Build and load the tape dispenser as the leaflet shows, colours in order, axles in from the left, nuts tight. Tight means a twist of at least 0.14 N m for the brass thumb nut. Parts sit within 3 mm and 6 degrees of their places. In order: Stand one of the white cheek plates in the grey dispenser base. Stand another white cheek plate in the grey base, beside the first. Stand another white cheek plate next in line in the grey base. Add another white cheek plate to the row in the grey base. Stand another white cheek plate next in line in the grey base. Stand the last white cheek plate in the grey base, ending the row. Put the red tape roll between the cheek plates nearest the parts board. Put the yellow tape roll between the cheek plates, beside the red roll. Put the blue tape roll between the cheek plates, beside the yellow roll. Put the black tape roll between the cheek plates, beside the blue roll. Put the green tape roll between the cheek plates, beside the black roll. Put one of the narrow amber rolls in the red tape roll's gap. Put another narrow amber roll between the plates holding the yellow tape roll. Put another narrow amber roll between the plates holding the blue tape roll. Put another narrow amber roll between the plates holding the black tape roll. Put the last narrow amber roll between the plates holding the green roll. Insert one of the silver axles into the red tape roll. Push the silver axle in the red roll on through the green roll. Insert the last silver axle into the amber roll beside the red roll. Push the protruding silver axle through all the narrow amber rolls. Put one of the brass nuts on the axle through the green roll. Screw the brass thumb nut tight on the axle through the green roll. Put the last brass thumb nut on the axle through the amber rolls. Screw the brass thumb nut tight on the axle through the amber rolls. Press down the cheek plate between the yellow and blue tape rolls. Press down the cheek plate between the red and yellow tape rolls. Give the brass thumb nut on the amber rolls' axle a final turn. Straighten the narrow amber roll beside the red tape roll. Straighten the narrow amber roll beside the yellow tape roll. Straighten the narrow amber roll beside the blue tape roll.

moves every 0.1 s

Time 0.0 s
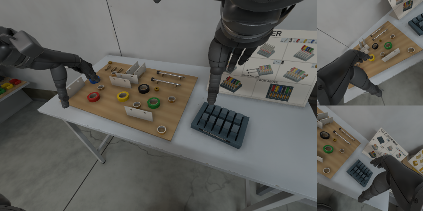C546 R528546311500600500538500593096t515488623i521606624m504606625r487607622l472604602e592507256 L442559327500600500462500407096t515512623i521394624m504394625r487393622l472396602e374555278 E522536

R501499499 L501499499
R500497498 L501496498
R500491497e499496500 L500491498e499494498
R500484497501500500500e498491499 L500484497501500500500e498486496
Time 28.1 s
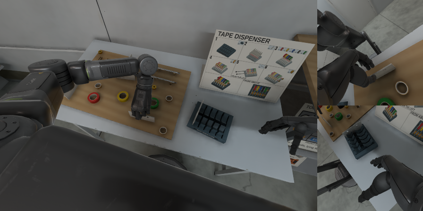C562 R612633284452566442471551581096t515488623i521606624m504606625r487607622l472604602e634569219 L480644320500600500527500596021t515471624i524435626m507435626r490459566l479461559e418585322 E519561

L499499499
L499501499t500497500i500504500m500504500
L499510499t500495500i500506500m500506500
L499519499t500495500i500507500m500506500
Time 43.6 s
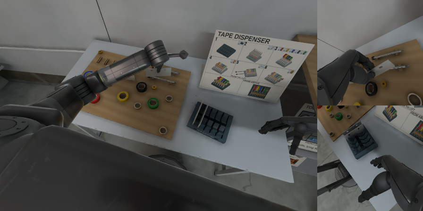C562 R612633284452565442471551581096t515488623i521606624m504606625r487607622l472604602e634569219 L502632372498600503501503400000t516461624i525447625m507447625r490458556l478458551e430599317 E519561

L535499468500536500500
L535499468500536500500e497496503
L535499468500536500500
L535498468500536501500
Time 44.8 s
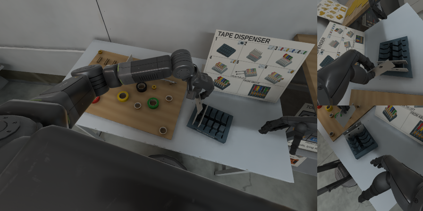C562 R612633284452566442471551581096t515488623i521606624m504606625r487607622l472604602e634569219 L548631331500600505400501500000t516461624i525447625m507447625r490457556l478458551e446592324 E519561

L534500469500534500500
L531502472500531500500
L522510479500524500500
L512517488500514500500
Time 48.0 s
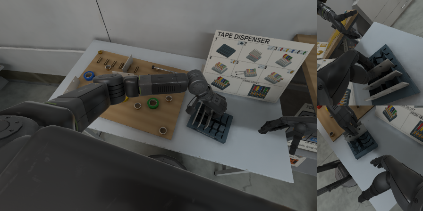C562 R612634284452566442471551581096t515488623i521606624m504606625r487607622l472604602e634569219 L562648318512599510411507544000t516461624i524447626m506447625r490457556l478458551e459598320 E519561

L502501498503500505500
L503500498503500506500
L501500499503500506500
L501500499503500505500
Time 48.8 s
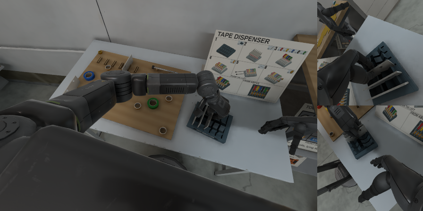C562 R612634284452566442471551581096t515488623i521606624m504606625r487607622l472604602e634569219 L563649318500599517411492544000t516461624i524448626m506447625r490457556l478458551e465595320 E519561

L493500498496500491500
L492500498495500491500
L494500499496500494500
L497501501495500499500
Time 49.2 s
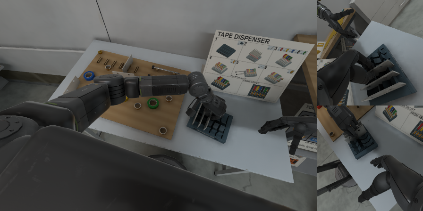C562 R612633284452566442472551581096t515488623i521606624m504606625r487607622l472604602e634569219 L561649317510599510411505545000t516461624i524447626m506447625r490457556l478458551e459598319 E519561

L500502503493500502500
L502503503493500503500
L501503502495500503500
L500503502497499502500
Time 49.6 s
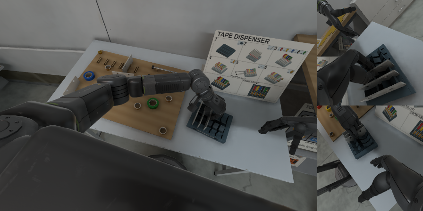C562 R612634284452565442471551581096t515488623i521606624m504606625r487607622l472604602e633569219 L562651318506600501410505544000t516461624i524447626m506447625r490457556l478458551e462598319 E519561

L499502501498499501500
hold
hold
hold
L499501500t501492498i499504499m500504498
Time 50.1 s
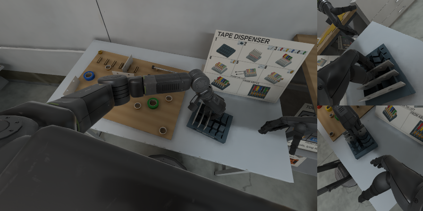C562 R612634284452566442471551581096t515488623i521606624m504606625r487607622l472604602e634569219 L562652318505600500410505543000t516461624i524447626m506447625r490457556l478458551e463598319 E519561

L499503500t499500500i500501500m500501500
L499503500t500501500i500499500m500499500
Lt500501500i500498500m500498500
Lt501501500i500497500m500497500
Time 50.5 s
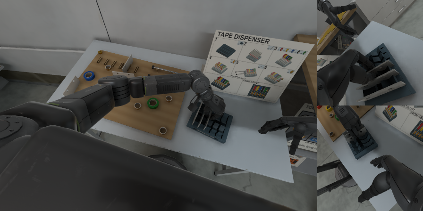C562 R612634284452566442471551581096t515488623i521606624m504606625r487607622l472604602e634569219 L562653318505600500410505543003t515463625i524446626m506445626r490457556l478458551e463599318 E519561

L499499499t501502500i500497500m500497500
L499494499t500508500i500491500m500491500r500502503l500501503
L499489499i500491500r500503504
L499484500r500502506l501502506
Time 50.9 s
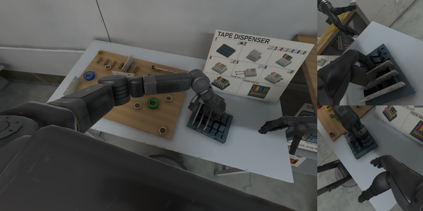C562 R612634284452566442471551581096t515488623i521606624m504606625r487607622l472604602e633569219 L562651318505600500410505543016t515469625i524438626m506437625r490459559l478459553e463598319 E519561

L498480501
L491474505500497500500l500500503
L482471510499492500500r500500502l500500502
L464478521499483500500r500500502
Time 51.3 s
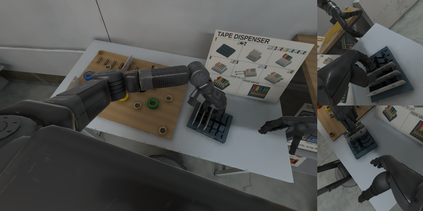C562 R612634284452565442471551581096t515488623i521606624m504606625r487607622l472604602e633569219 L558642321505600500408505539021t515471625i524435626m506436626r490460563l478460558e458595322 E519561

L448489531499475501500r500500502
L438498536499470501500r500500502l501500501e436497499
L436499538499469500500
L435500539499469501500
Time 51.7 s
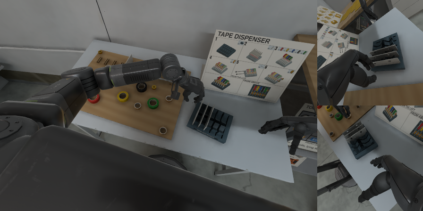C562 R612633284452565442471551581096t515488623i521606624m504606625r487607622l472604602e634569219 L536639335504600501400504500021t515471625i524435626m506435626r490460566l479461559e433593322 E519561

L436499539499469501500
L436499539499468501500
L436499539499468501500
L436500539500469501500
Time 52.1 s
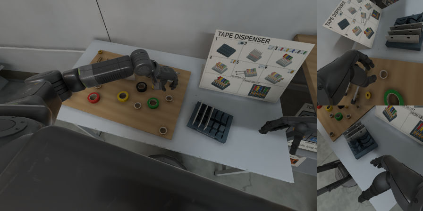C562 R612633284452566442471551581096t515488623i521606624m504606625r487607622l472604602e634569219 L509638352503600501411503455021t515471625i524435626m506435626r490460566l479461559e412590315 E519561

L435500539500469501500
L436500538499469501500
L436499539499469501500
L436499540499468501500e480487490
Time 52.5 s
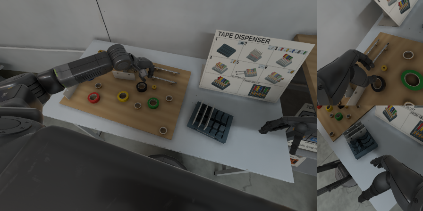C562 R612633284452566442472551581096t515488623i521606624m504606625r487607622l472604602e634569219 L483639368502600501439501421021t515471625i524435626m506435626r490460566l479461559e399586308 E519561

L438500539500469501500
L443504535500472501500
L451509529499476501500
L468512519500484501500
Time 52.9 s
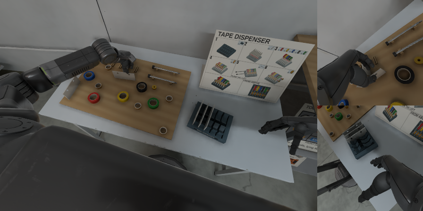C562 R612633284452566442472551581096t515488623i521606624m504606625r487607622l472604602e634569219 L459641383501600500476500403021t515471625i524435626m506435626r490460566l479461559e395583306 E519561

L485512509500493501500
L497508502500498501500
L500503500
hold
